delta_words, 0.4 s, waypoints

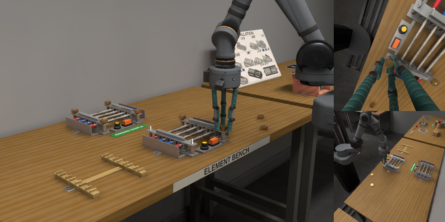R 182 430 1245, 0 100 0, -91 0 -42, 31. Base. Camera 487, 0 29 96, 100 1 0

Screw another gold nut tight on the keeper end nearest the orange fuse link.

R right 0 ccw 52 B500500500
